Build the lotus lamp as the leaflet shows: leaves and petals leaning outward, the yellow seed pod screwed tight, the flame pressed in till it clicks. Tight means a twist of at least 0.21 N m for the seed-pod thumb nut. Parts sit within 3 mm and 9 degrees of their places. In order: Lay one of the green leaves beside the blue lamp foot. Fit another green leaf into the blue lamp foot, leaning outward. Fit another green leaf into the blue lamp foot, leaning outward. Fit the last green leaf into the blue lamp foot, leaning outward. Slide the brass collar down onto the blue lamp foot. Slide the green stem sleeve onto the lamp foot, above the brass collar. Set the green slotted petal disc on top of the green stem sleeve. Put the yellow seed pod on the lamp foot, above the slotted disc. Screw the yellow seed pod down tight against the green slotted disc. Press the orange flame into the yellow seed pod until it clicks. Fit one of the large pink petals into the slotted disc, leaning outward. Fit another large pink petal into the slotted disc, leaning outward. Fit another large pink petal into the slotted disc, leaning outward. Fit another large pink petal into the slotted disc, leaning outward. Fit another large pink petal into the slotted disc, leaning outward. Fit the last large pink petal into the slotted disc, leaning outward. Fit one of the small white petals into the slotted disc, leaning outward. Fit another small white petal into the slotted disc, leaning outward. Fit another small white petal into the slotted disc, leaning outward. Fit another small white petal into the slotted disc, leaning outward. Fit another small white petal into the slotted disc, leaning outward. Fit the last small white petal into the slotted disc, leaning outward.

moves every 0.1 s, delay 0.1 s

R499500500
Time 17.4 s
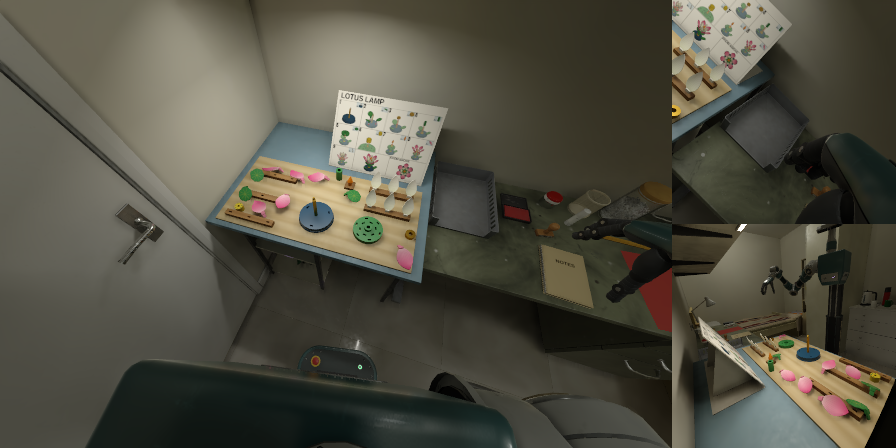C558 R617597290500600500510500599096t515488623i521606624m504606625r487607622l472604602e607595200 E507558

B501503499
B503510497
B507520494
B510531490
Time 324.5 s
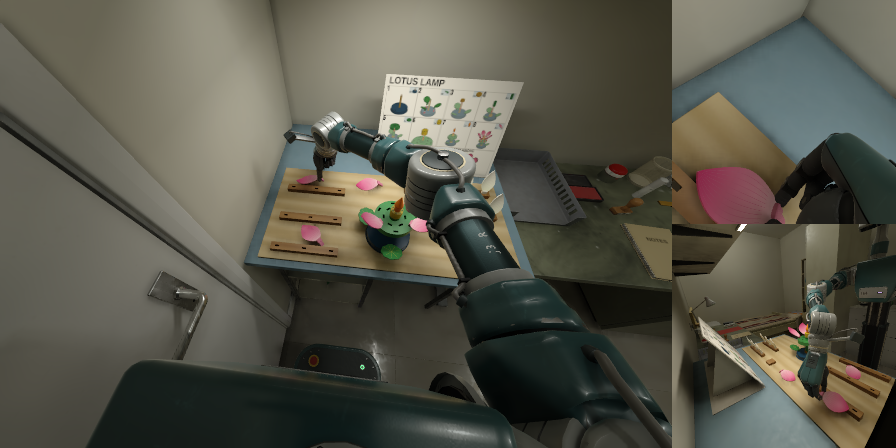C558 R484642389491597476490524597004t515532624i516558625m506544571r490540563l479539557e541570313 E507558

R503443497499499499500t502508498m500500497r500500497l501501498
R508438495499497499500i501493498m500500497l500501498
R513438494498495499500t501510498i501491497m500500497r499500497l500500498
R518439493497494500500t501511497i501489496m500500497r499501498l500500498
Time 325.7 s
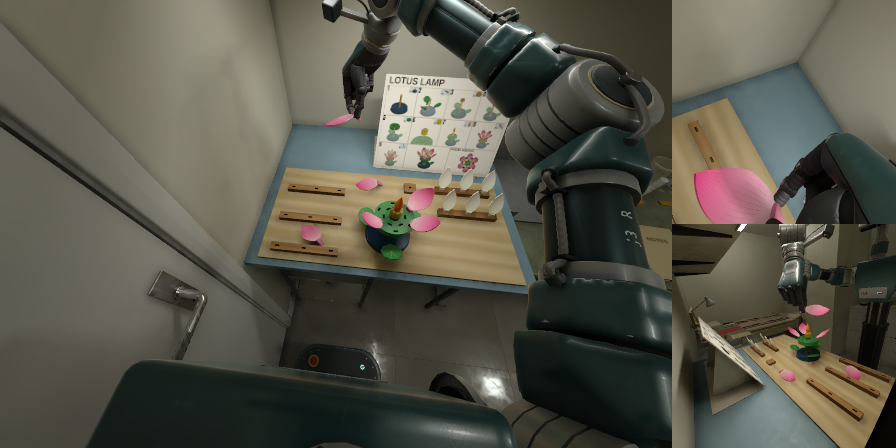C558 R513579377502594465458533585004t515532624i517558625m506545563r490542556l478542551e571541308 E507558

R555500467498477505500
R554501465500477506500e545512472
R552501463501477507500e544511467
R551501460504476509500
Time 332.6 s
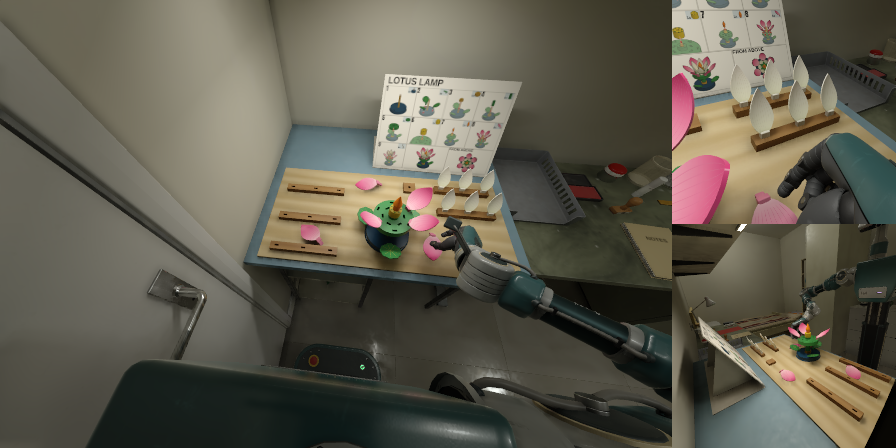C558 R570637323473584547585498552016t515525624i515569625m507543574r490540566l479539559e620581232 E507558

R493504491507538503500
R493507493505529501500
R496508496503518500500e476530505
R497508498501508500500e485517498
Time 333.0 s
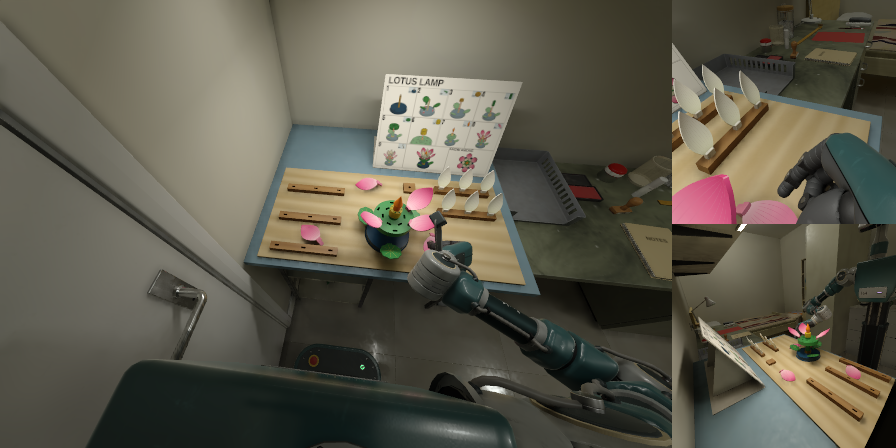C558 R569638320501577563600500499016t515525624i515569625m507543574r490540566l479539559e606606239 E507558

R499505499e494507497
Re499501499
hold
hold
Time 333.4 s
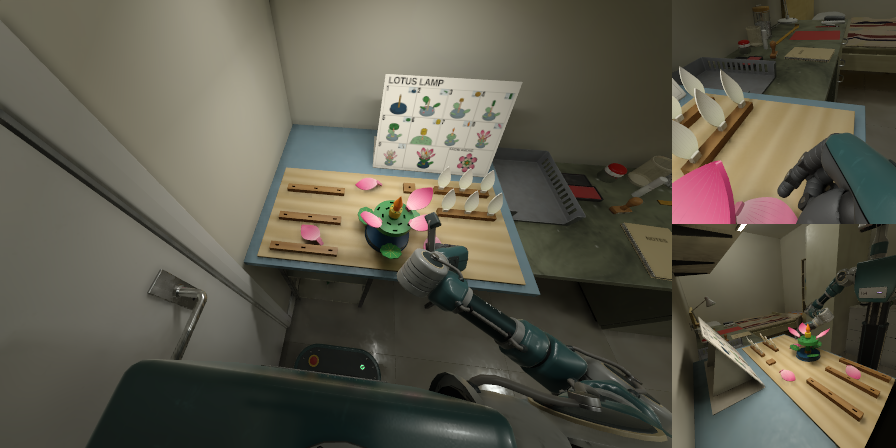C558 R569640320505577564600500492016t515525624i515569625m507543574r490540566l479539559e602611238 E507558

R499502505500501500500e493507500
R500505512500503500500e485515500
R501509519499504500500e478520502
R502512523499504499500e479518506
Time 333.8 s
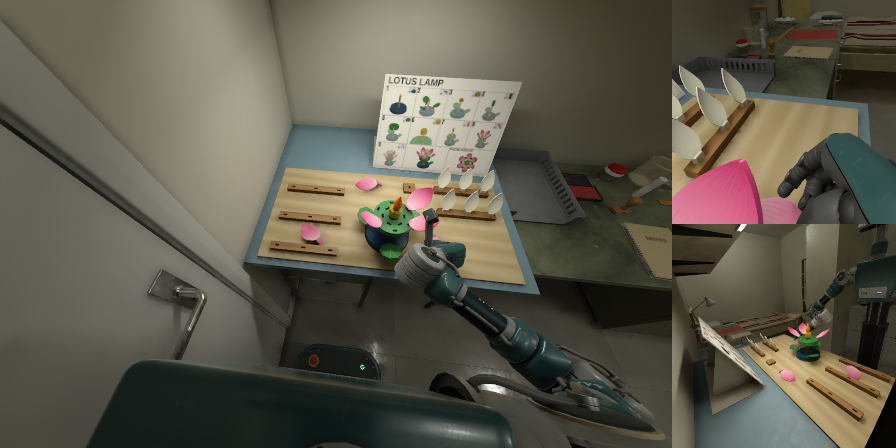C558 R569642323507577563599500489016t515525624i515569625m506543574r490540566l479539559e599614238 E507558

R502513520500503499500
R502512514
R501508507
R500505503
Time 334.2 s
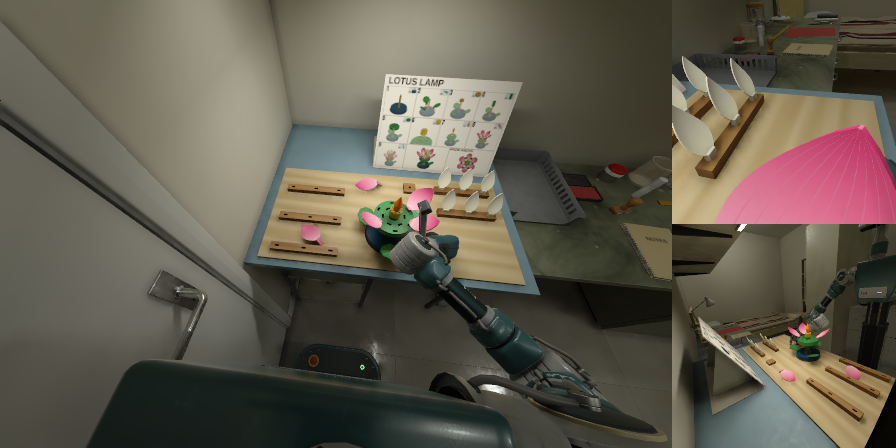C558 R571648331510577563599499485016t515525624i515569625m506543574r490540566l479539559e592619241 E507558

hold
hold
hold
Rt500505500i500495500
R499499500
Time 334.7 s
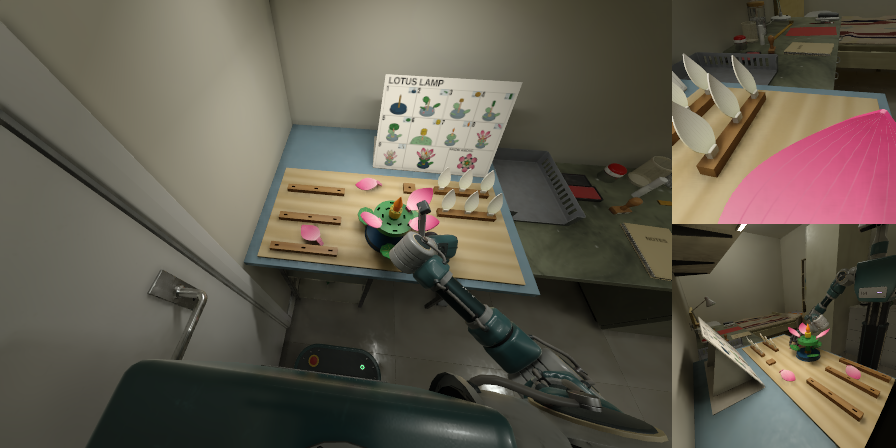C558 R571648332510577563599499486016t515525624i515569625m507543574r490540566l479539559e592620241 E507558

Ri500495500
Rt499504500i500494500
R499499499i500494500
Rt500504500i501494500
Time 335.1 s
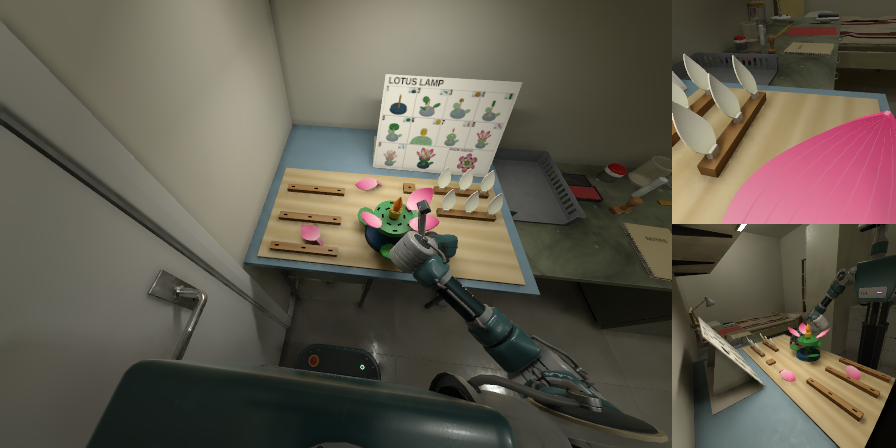C558 R571648332510577563599499486007t515531624i515562626m507543574r490540566l479539559e592620242 E507558

Rt500501499i500498499
Rt501506498i501493497m500500499r500500499l500500499
Rt501512496i502488495m500500497r500500497l501500498
Rt502515495i503486495l501500497e507494504
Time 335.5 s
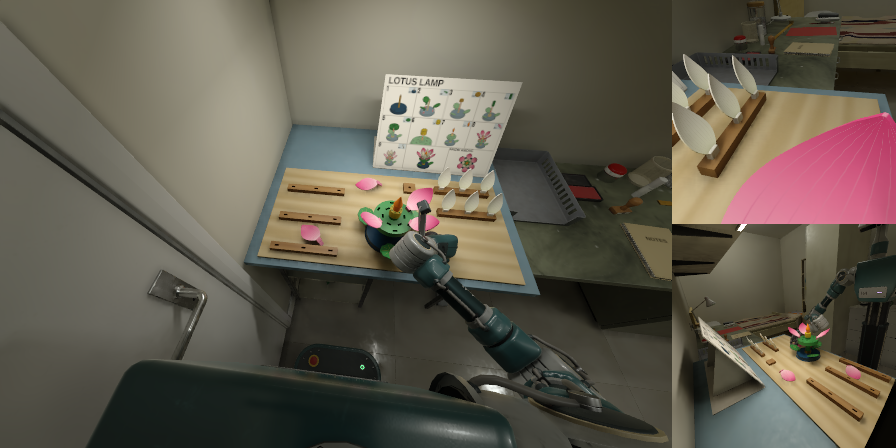C558 R571648332510577563599499486005t515531624i516559625m507543574r490540565l479539559e592620242 E507558

Rt501510498i501492498m500500497r500500497e512489508
Rt501506499i501494499m500500497r500500497l501500497e513488509
R502495497i500493498m500500497r500500497
R505488494m500500497r500500497l500500498
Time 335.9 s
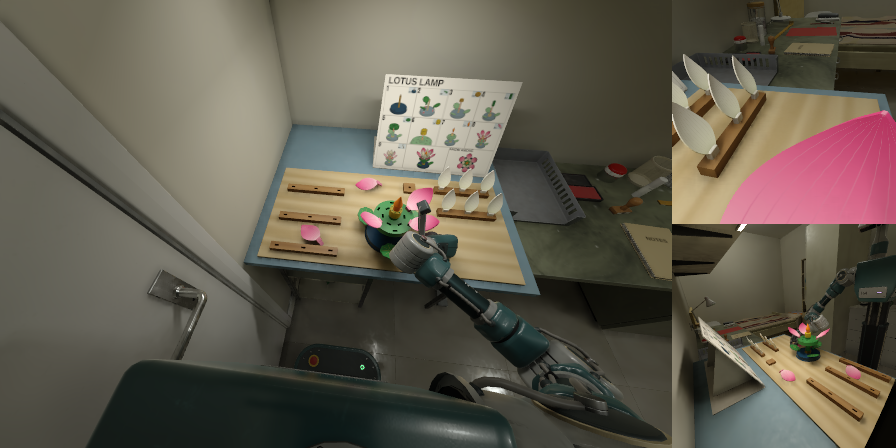C558 R571648332510577563599499486004t515532624i516560626m507544570r491540561l479539555e595616244 E507558

R511476489m500500497r500501497l500501498
R516465485499500500500
R513468487498500501500m500500497l500501499
R506477493497500501500t500508498r499501499l500501499
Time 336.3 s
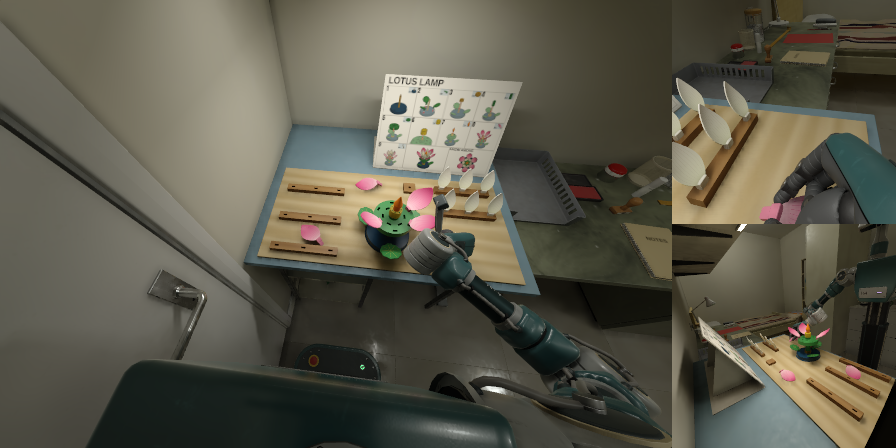C558 R577637327510578562599499486004t516532624i516559625m507544567r491541558l479540553e601611242 E507558

R502482497496500500500t500507498m500501498r499501499
R501483498496500500500m500501498l500501499
R501484497497500501500r500501499e507490505
R498483499498498501500e517475513
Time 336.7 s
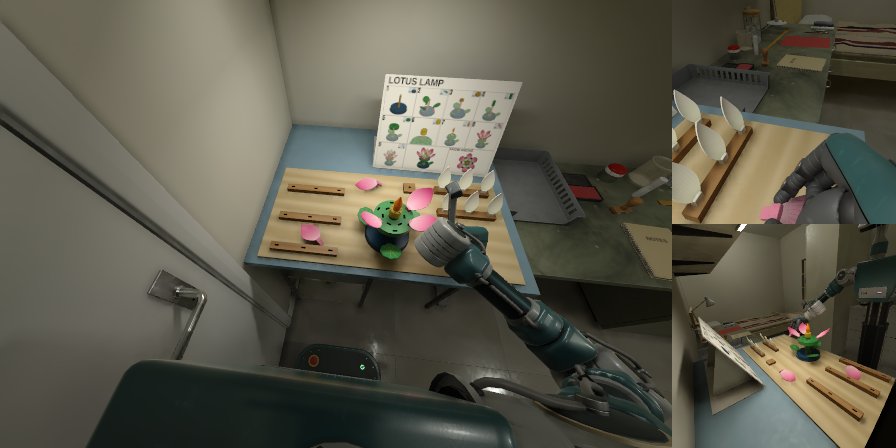C558 R578630325509581558599500486005t515532624i516559625m507545564r490542557l479541552e603609243 E507558

R498483499497498500500e529451525
R500484499496500500500e531437531
R501484498495501501500t501509497i501491497r500501499e524438527
R500485498495501501500t501511497i502489496e515451520
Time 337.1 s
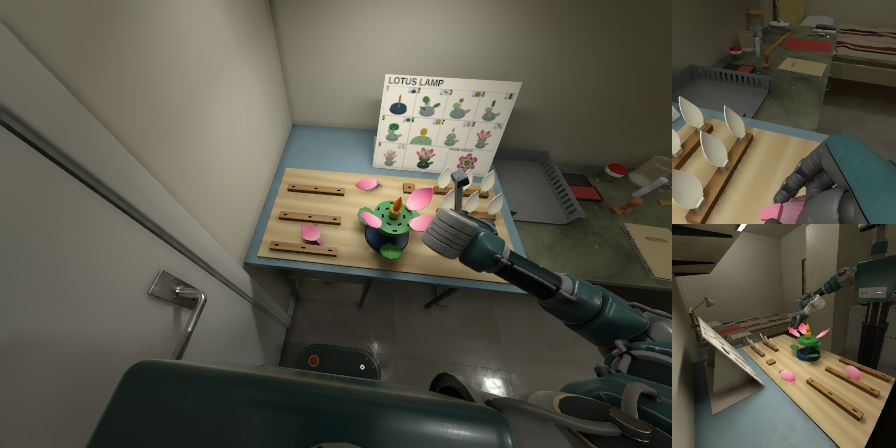C558 R578623325508584554599500487005t515532624i516559625m507545563r490542557l478541552e612591252 E507558

R498485498494500501500t501513496i502487495e509463515
R497485499494500501500t501511497i502489496e505470513
R497484500494500501500t501512496i502488496e504472511
R497484500495500501500t501507498i501493498m500500499l500501499e503473509
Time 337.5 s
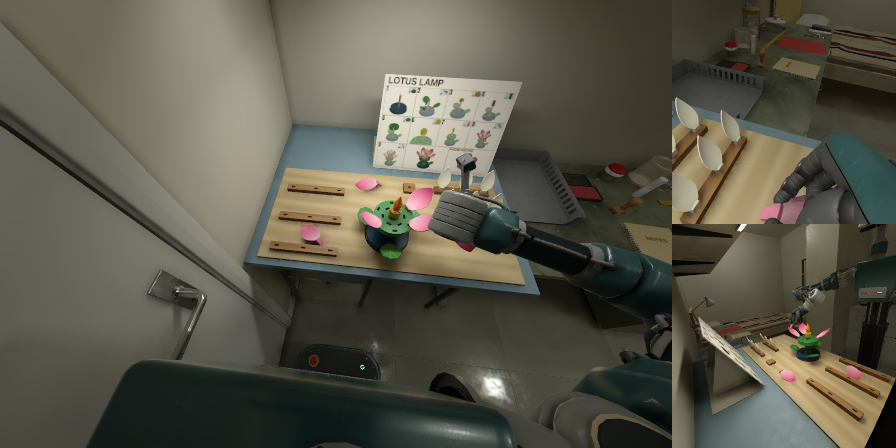C558 R578617324507588547599500486004t515532624i516559625m507545563r490543556l478541551e616574261 E507558

R497485500495499501500t501506498i501494498e501478507
R495484500494499501500m499500500e501476508
R489480501490499502500m500500501l500499501e495466518
R483476502487499502500r500500501e492458524
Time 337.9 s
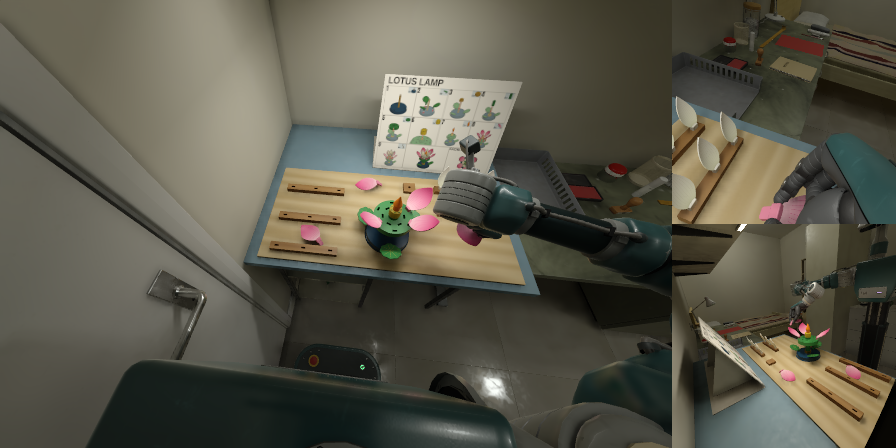C558 R576611324505592540599500487005t515532624i516559625m506545563r490543556l478542551e617564265 E507558

R479475503486499502500t501508498i501492497
R467481503483499503500t501510498i502490497e478460534
R453488503479499504500t501508498i501492497m500500499r499500499l501501499e465462545
R443495503477498503500t501510497i501490497e455466549
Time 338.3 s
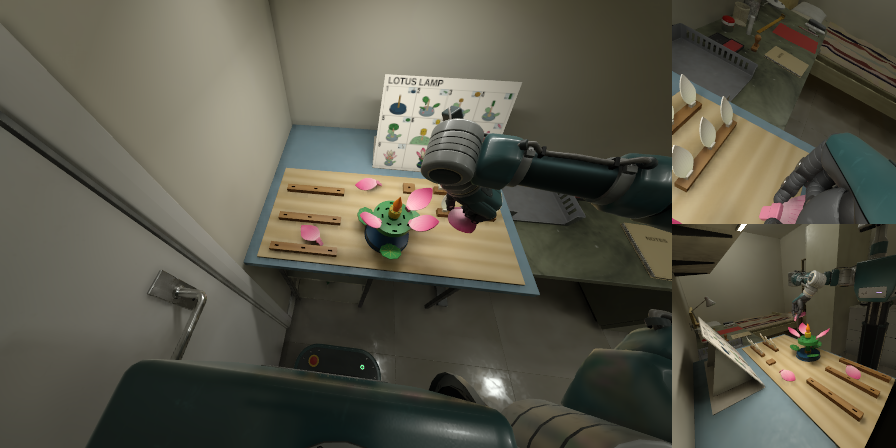C558 R565603325501598517599501489004t516533624i516559625m507545563r490543557l478541552e610547278 E507558

R442504503477498503500t501511497i501488496e448471546
R450515502479498503500t501513496i502487495e449477538
R460525501481498503500t501514495i502485494e454486530
R474530500486499503500t502515495i503484494e463493522
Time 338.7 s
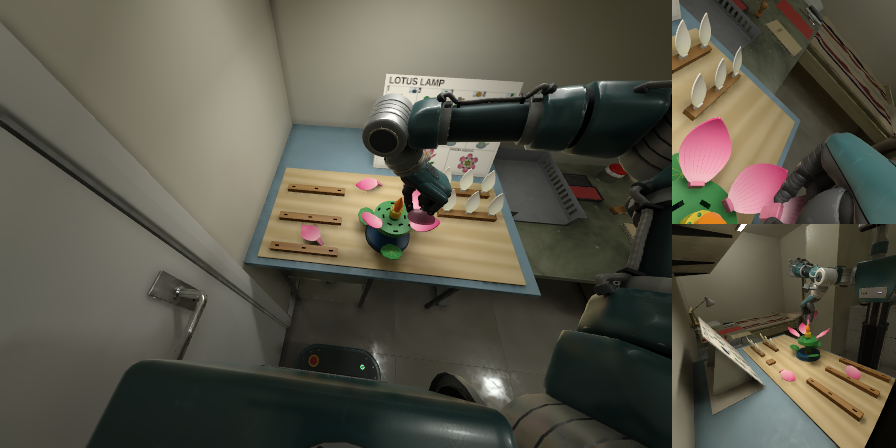C558 R543606324497599485600501491004t516533624i516559625m507545562r489543556l478542551e590534296 E507558

R485531499491500502500e473497515
R494524499496500501500t501515495e484501509
R498515499
R499506499t501513496i502487495
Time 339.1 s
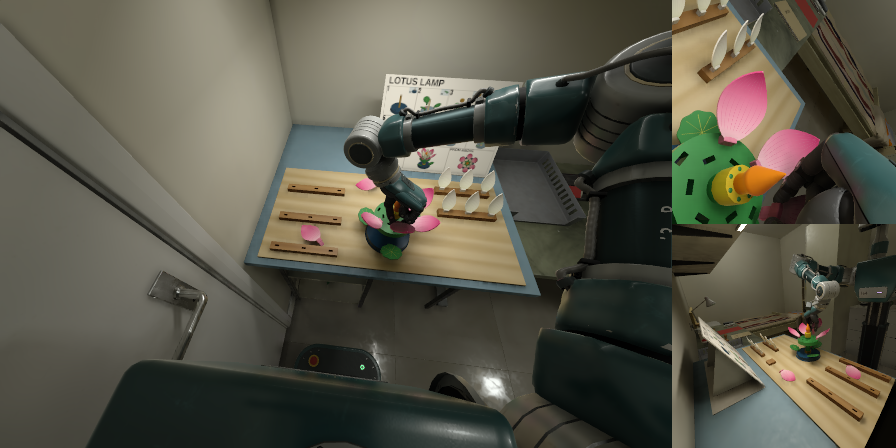C558 R538618324496596473600502491004t516533624i516559625m507545562r489543556l478542551e577532304 E507558

Rt501507498i501492498
Rt500506499i500494499
Ri500493498m500500501
R499500499t501506499l500499501
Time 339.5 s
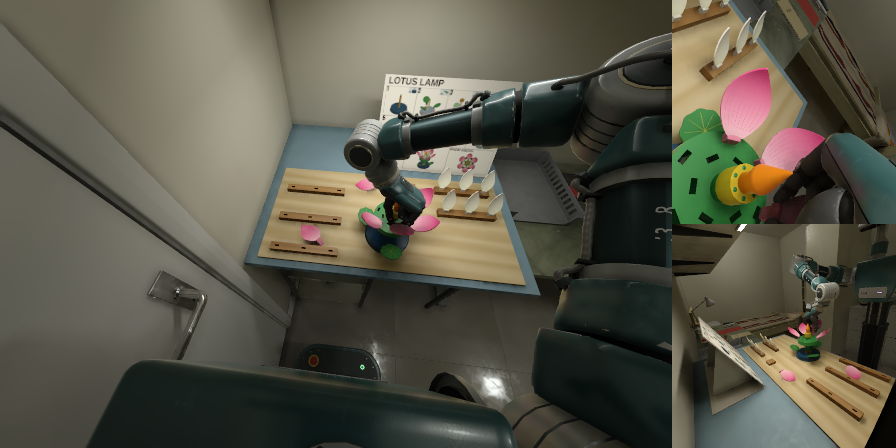C558 R538618324495596474600502491005t515533624i516560626m507545562r489543556l478542551e577533304 E507558

R500502500497503500500t501506498r500500501
R500503500495506499500
R499504500496505499500
R499504500
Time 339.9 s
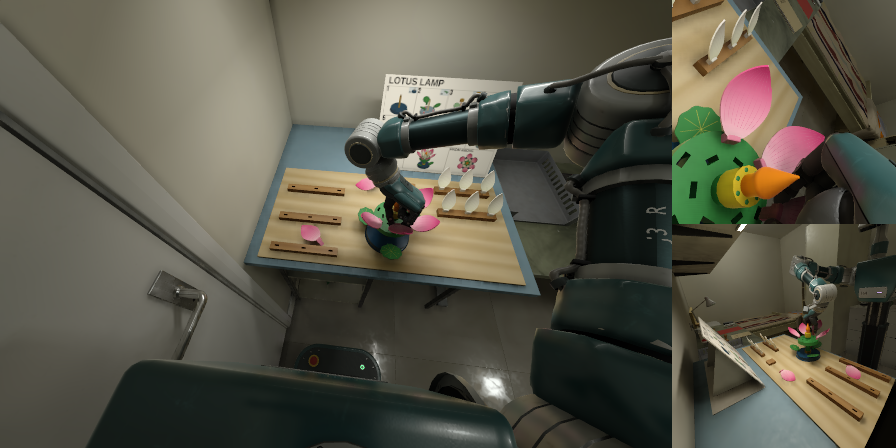C558 R538619324495595470599501485005t516532624i516559625m507545563r490543557l478541552e576534305 E507558

R499504499
R499504498
R499503499
R499501499
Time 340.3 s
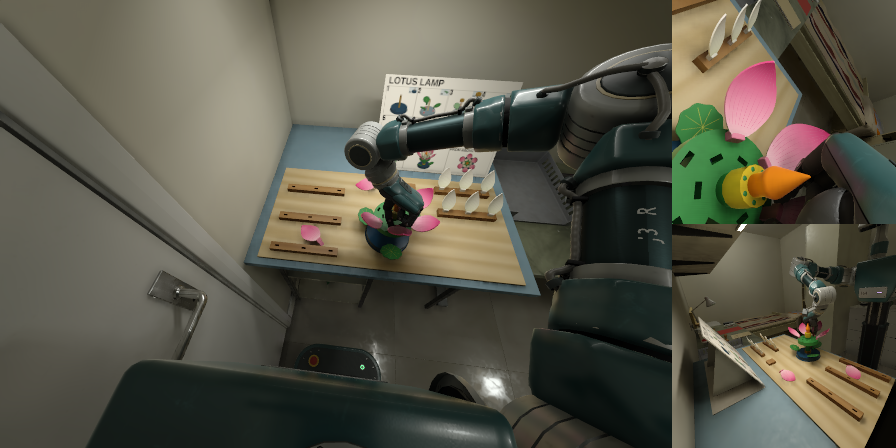C558 R538621324494595469599501485005t516532624i516559625m507545563r490543557l478541552e576536305 E507558

hold
hold
R499502499
R499504499t500504499i501495498m500500501
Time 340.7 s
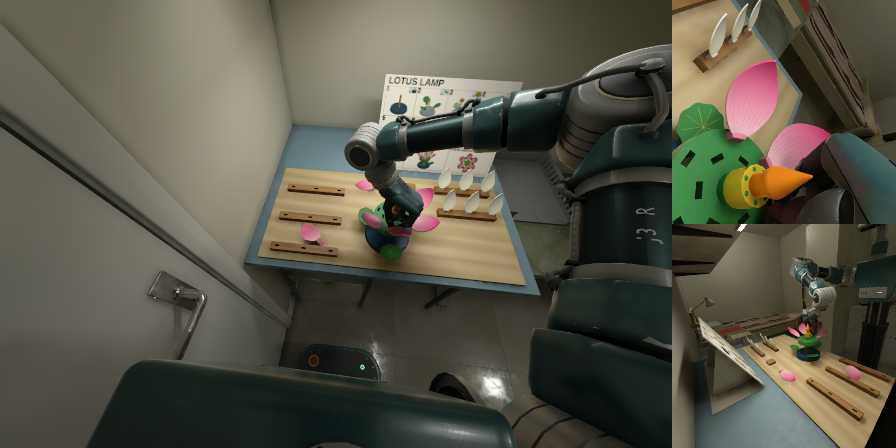C558 R538622324495595469599501485005t516532624i516559625m507545563r490543557l478541552e576536305 E507558

R499506500i501496499m500500502r500499501l501500501
R499506500t500503499i500497499m499499503r500499502l501499502
Rr500499502
R499501499m500500502r500500502
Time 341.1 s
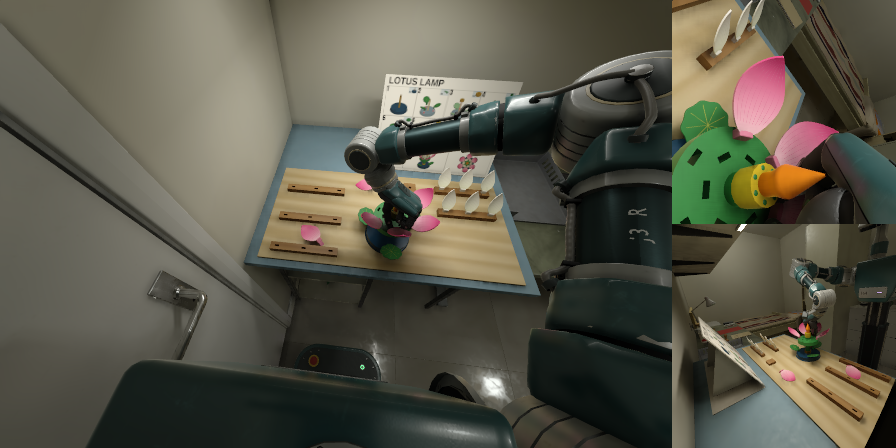C558 R538624325495595469599501485005t515532624i516560625m506544566r490542558l478541553e575538306 E507558

Rm500500502l500500501
hold
Rt500502500
Rt500501500i500499500m500500499
Rt500499500i500501500l500500499
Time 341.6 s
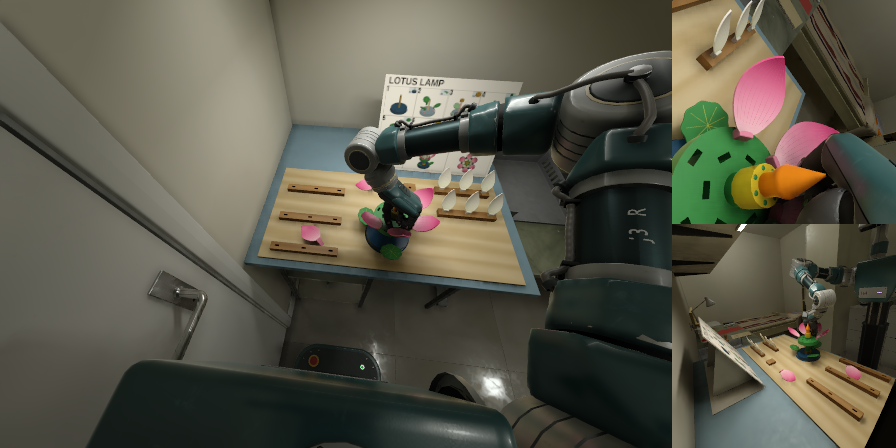C558 R538624325495595469599501485005t515531624i516560625m506544568r490542560l478540554e575538306 E507558

Ri500502500
Rt500498500i500503500
Rt500498500i499503500
Rt500496500i499506500
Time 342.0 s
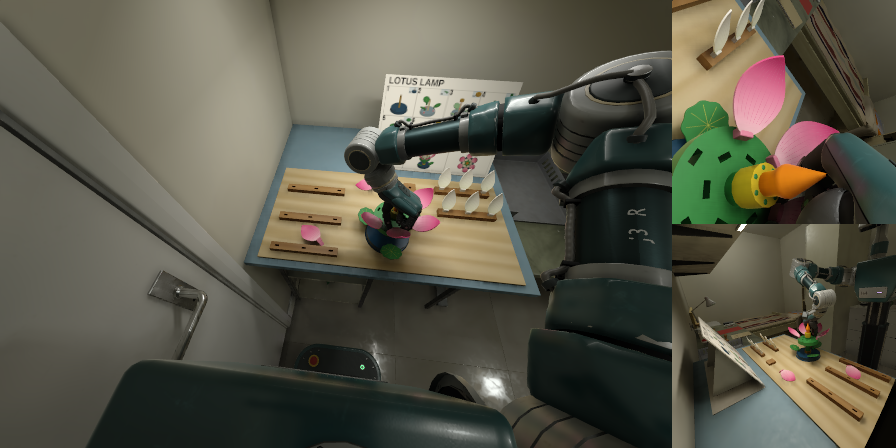C558 R538624325495595469599501485008t515530624i516561625m506544567r490542560l478540553e576538306 E507558

Rt500498500
Ri499506501
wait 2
R499500499
R499499499
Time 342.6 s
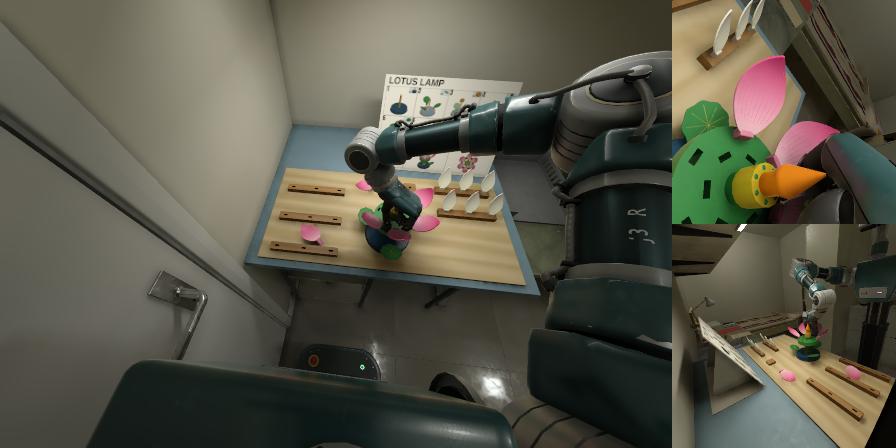C558 R538624325495595469599501485013t515527624i515566625m506544567r490542560l478540553e576538306 E507558

R500496501i500502500
R500490503
R500477506m500500502r500500502l501499502
R502465507t500499500r500498503l501498503
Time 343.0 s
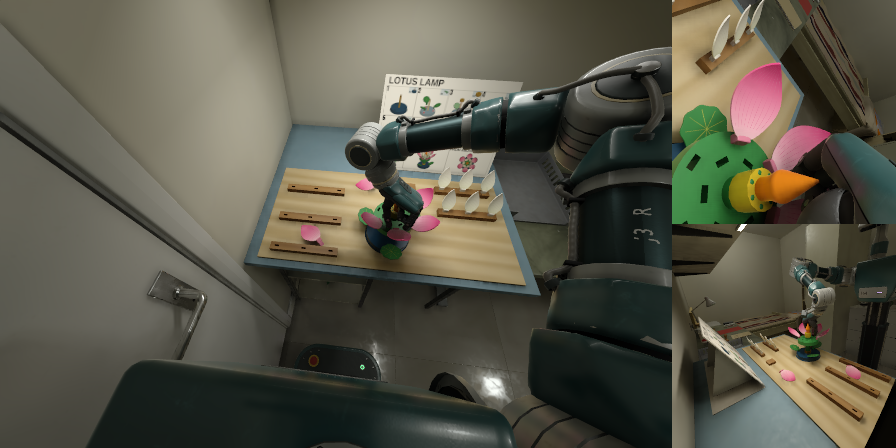C558 R538621326494595469599501485014t515527624i515568625m506544567r490542560l478540553e576537305 E507558

R509458507m500500502r500499504l501498503e504469489
R518459505m500500502r500499503l501499502e506464485
R528468503m500500502l501500502e515475482
R535480502m500500502r500500502e522489482
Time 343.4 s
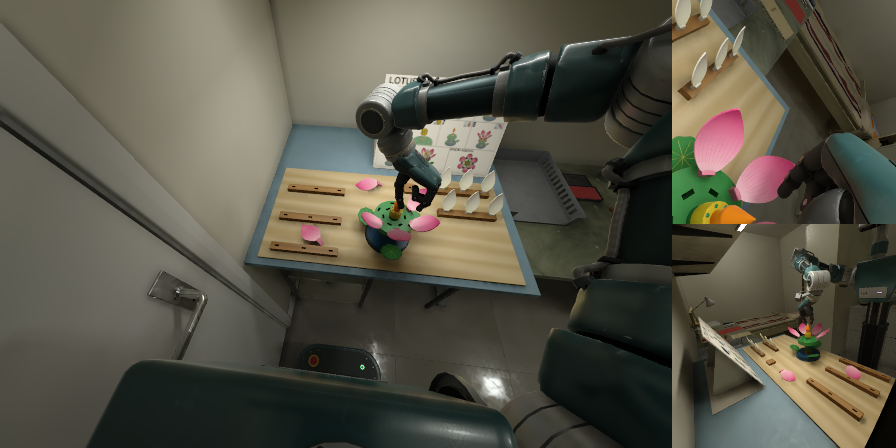C558 R544605329494595469599501485014t515526624i515568625m507543569r490540564l479538557e578525301 E507558

R532490501m500500502e520496486
R522495501m500500502l500501501
R509498500m500500502
Rm500500502
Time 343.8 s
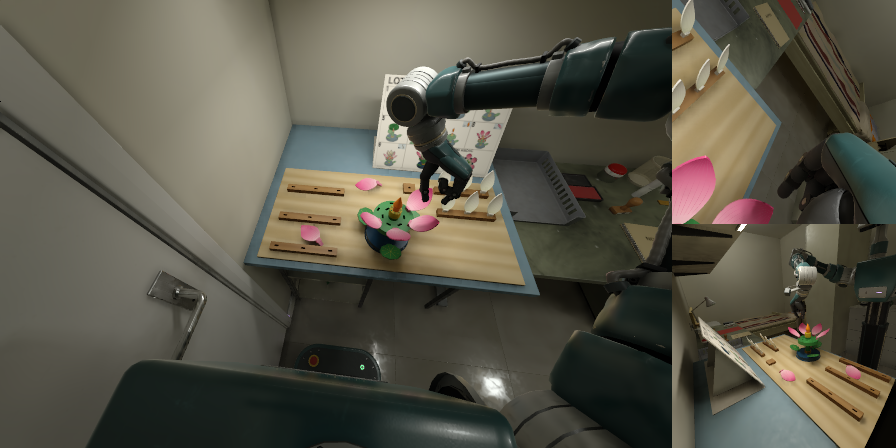C558 R556601330494595469599501485014t515526624i515568625m507543572r490541566l479539559e585522295 E507558

Rm500500502l500500501
hold
B500500501
B504499509
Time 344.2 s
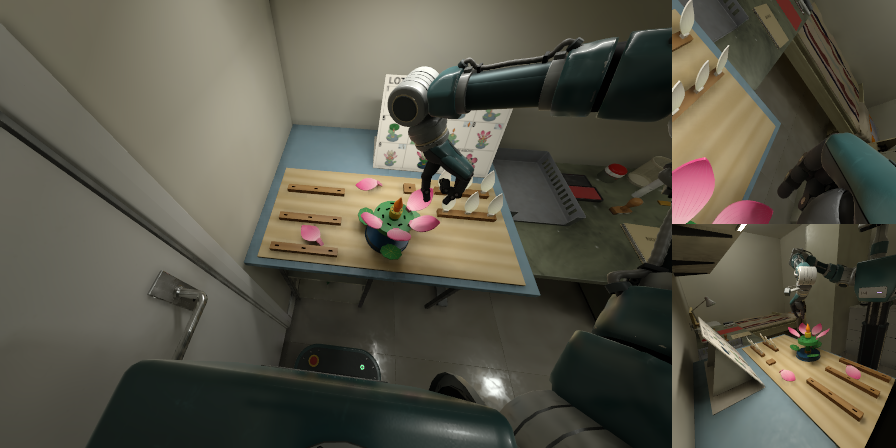C558 R556601330494595469599501485014t515526624i515568625m507543574r490540566l479539560e586522294 E507558

B511498525
B519497543
B525496557
B528496564
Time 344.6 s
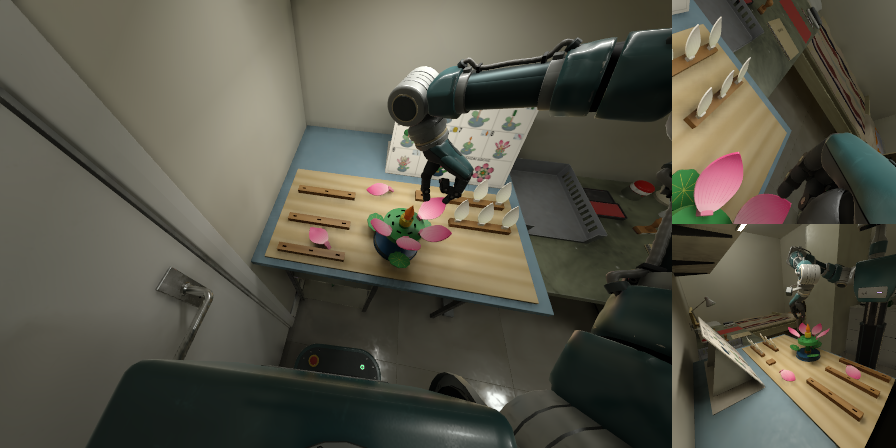C558 R556601331494595469599501485014t515526624i515568625m507543574r490540566l479539560e587522292 E507558

B529496566
B527496561
B522497551
B515498537
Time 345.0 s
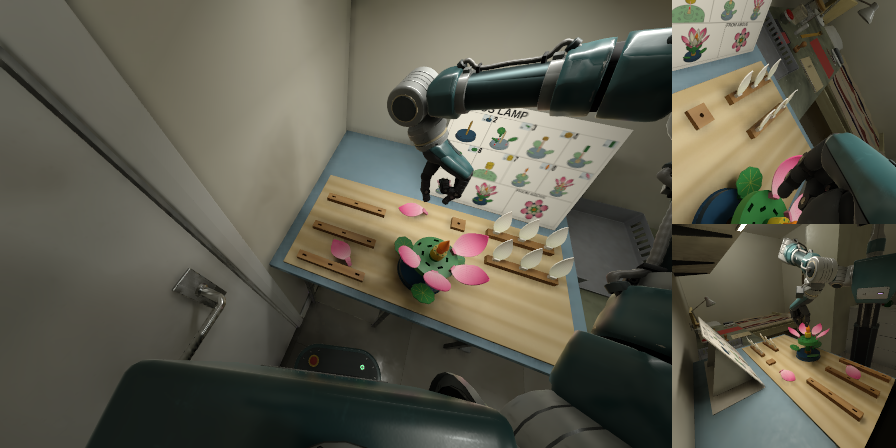C558 R556601330495595469599501485014t515526624i515568625m507543574r490540566l479539560e587522291 E507558

B508499519
hold
R500499498
hold
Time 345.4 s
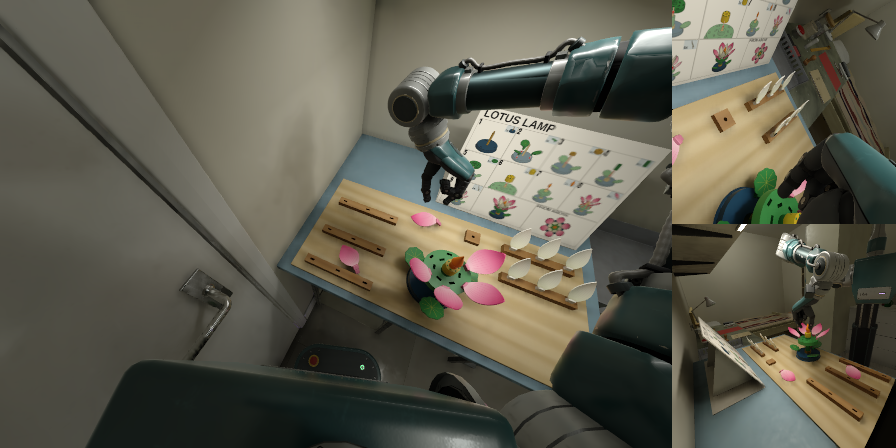C558 R556601329495595469599501485014t515526624i515568625m507543574r490540566l479539560e586522294 E507558

hold
hold
hold
hold
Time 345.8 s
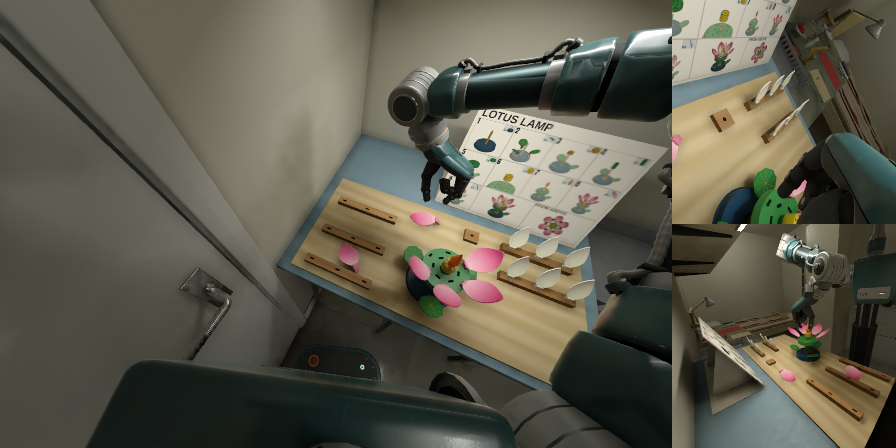C558 R556601330494595469599501485014t515526624i515568625m507543574r490540566l479539560e586522294 E507558

hold
E497500
E479499
E449497
E415495
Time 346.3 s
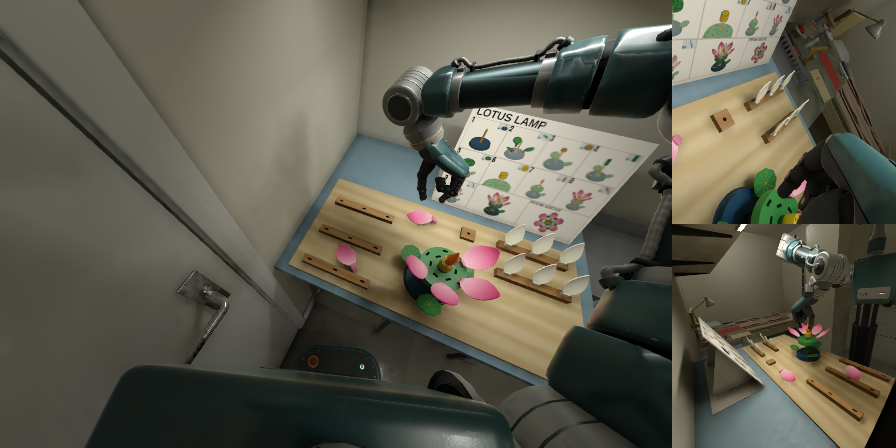C558 R552601332496595469599501489014t515526624i515568625m507543574r490540566l479539560e583522298 E504558

E388493
E376492
E382493
E406494
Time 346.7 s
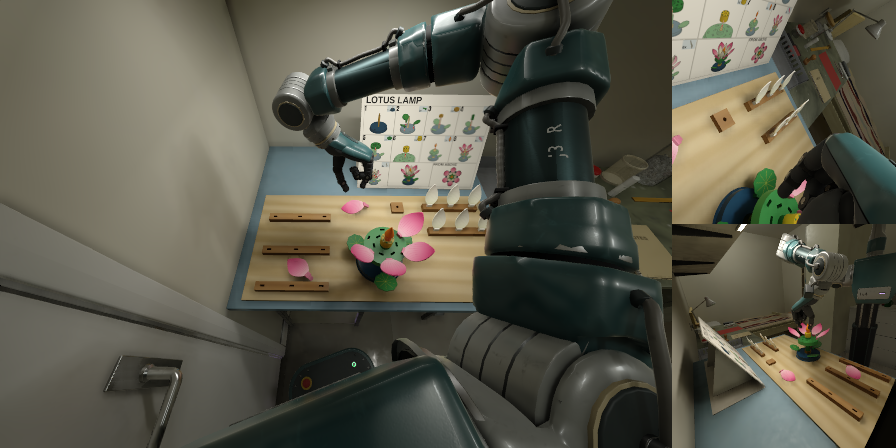C556 R503601344510595470594501534014t515526624i515568625m507543574r490540566l479539560e546522328 E478556

E442497
hold
hold
hold
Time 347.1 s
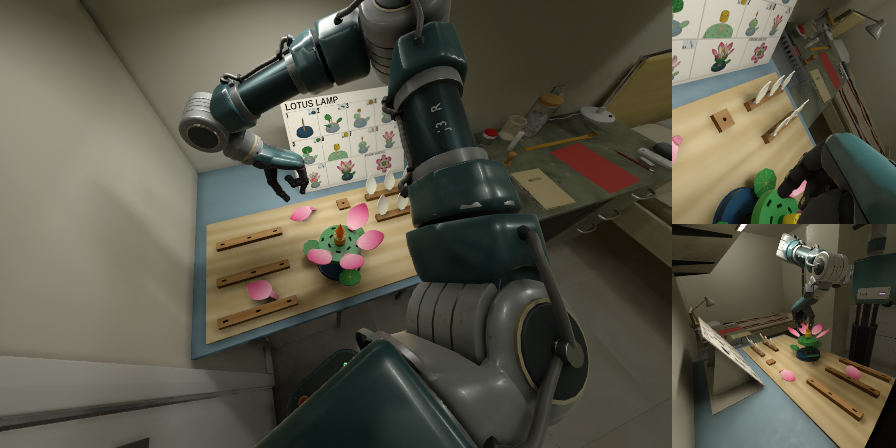C555 R474602341517595474582501557014t515526624i515568625m507543574r490540566l479539560e520523336 E463555

hold
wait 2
R499501499501494501500t500498500i500501500
R499503500502487502500
R499506501503476504500
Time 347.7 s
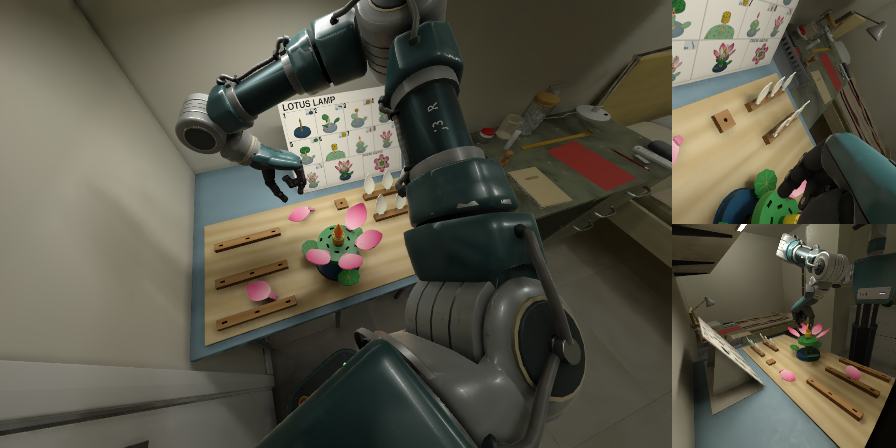C555 R473602341518595475580501560015t515526624i515569625m507543574r490540566l479539560e519523336 E463555

R498509503504465506500
R498511504504457508500e525498501
R498512504504454509500e539507504
R498512504503452510500e555526508
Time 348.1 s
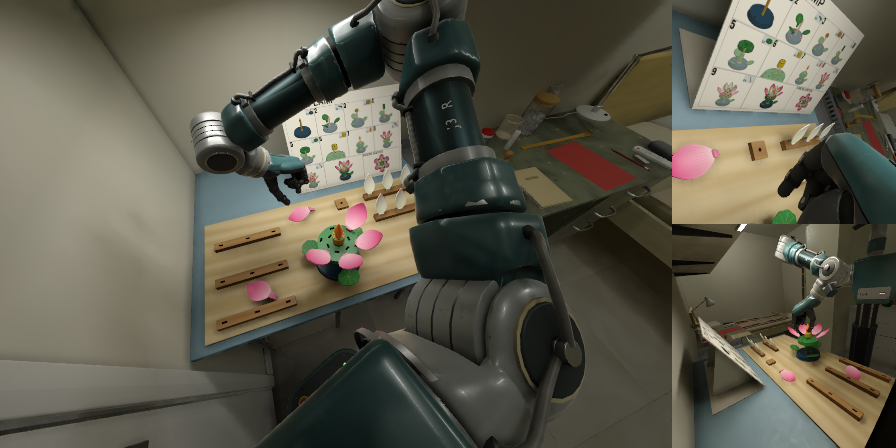C555 R472606344518598488543503590017t515525624i515569625m507543574r490540566l479539560e526522337 E463555

R499513506501451511500e567537505
R500513507499451511500e573540497
R500513507498452510500
R499512507497455509500
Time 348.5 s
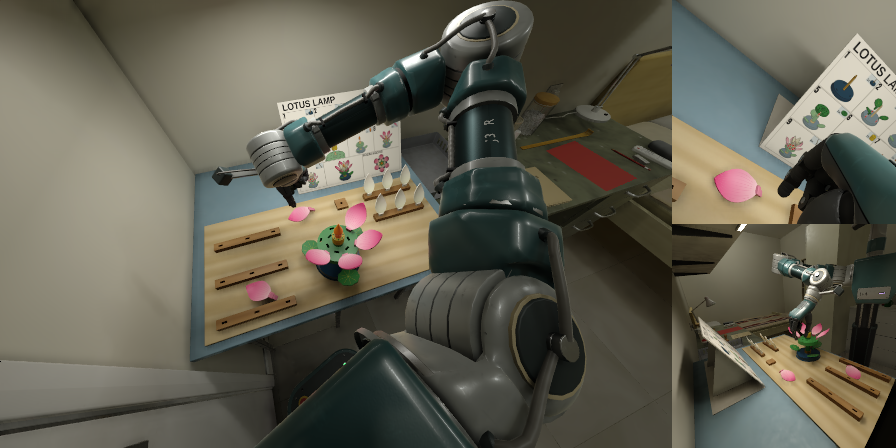C555 R471611347507600498473504596017t515525624i515569625m507543574r490540566l479539560e551534338 E463555

R499511506495457508500
R499510506495462507500
R499509506495469505500
R499508505495473504500
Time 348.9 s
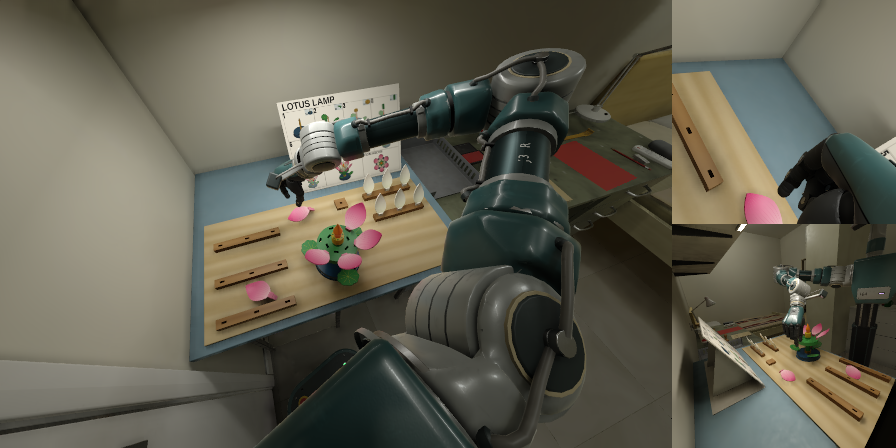C555 R470616349498600494421503561017t515525624i515569625m507543574r490540566l479539560e569543333 E463555

R498507505495474504500
R498507505495474503500e496518504
R498507505495473502500e493526506
R499508504495472502500e488528508
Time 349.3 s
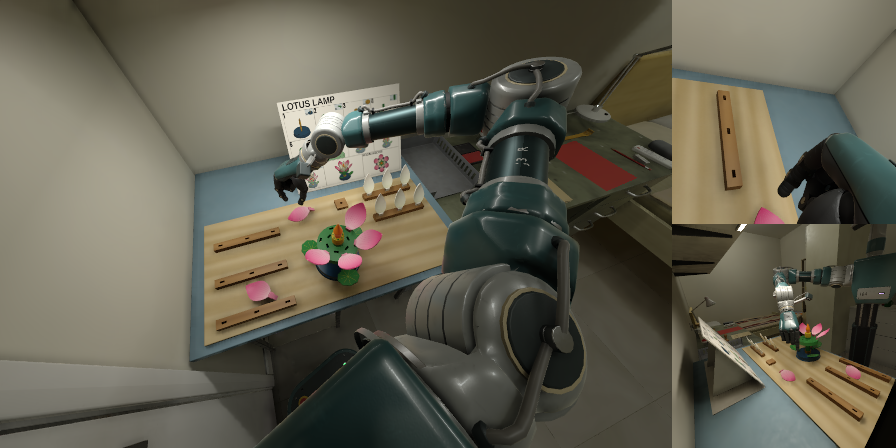C555 R469620352498599486404502526017t515525624i515569625m507543574r490540566l479539560e569546334 E463555

R497508505494467501500
R496510505493459500500
R494511506492453499500
R493513506491451498500
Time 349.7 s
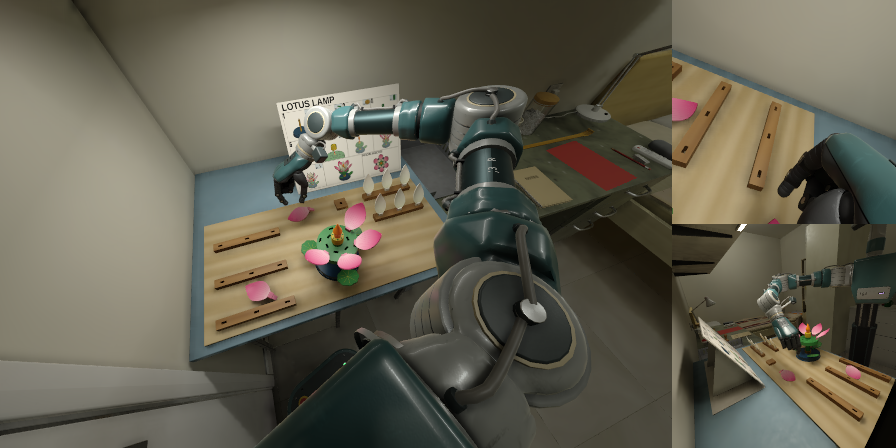C555 R468624355506597477403501477017t515524624i515569625m507543574r490540566l479539560e558556338 E463555

R494513506492451496500
R495513505494451494500
R495512504496450492500e407511492
R495512504498450491500e409508482
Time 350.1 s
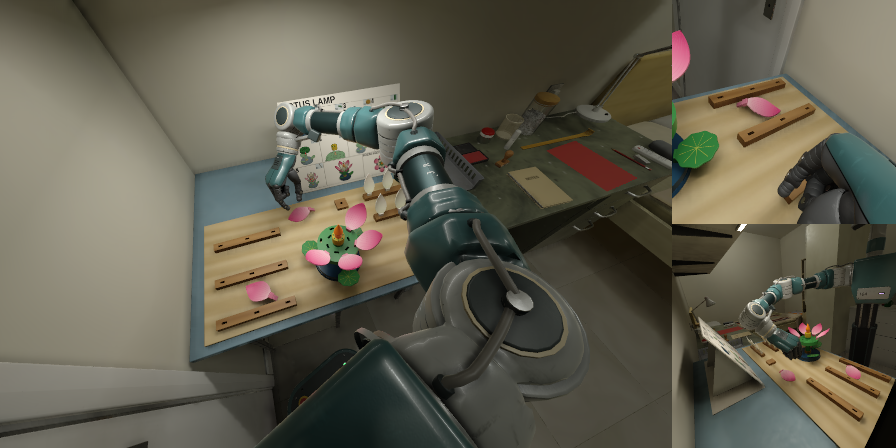C556 R467629358527594478441498419017t515524624i515569625m507543574r490540566l479539560e527564342 E463555

R495511504500451491500e419510475
R497512504502452491500
R498512503503456491500
R499513503504464492500
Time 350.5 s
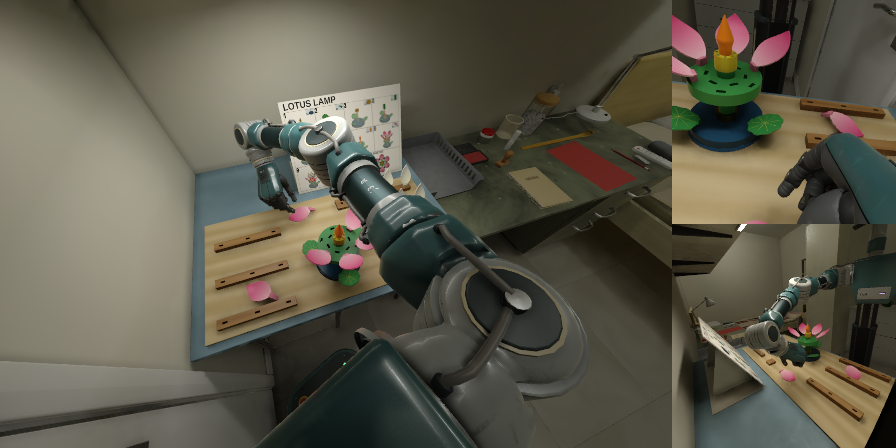C556 R466635361545589502509498400017t515524624i515569625m507543574r490540566l479539560e496568334 E463555

R500512502503475495500
R500510501502486497500
R500506500
R500502499
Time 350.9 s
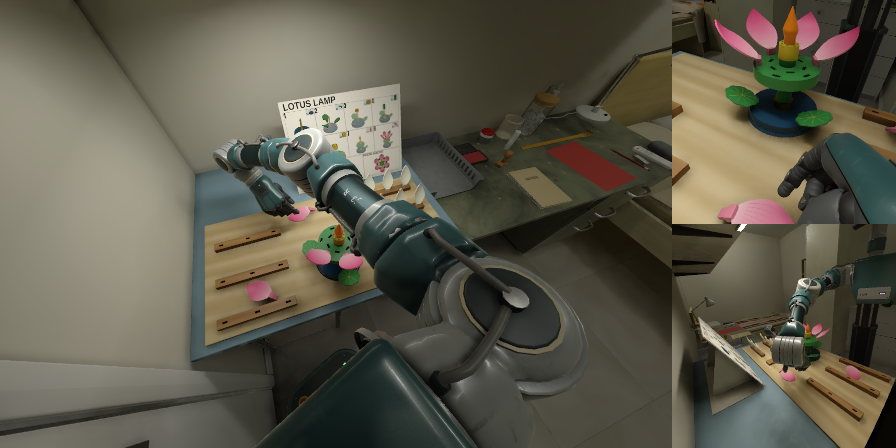C555 R465641363547586523546499411017t515524624i515569625m507543574r490540566l479539560e489571330 E463555

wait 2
R501499498
hold
R506501500501499500500
R511503503
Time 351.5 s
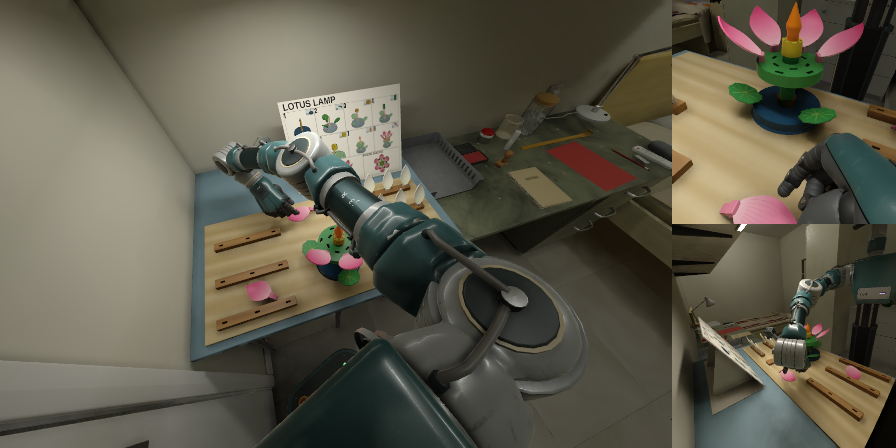C555 R465642363547585524546499411017t515524624i515569625m507543574r490540566l479539560e488571329 E463555

R518506507e510500505
R522510509e511502505
R519512508e509505502
R512512504e503509498
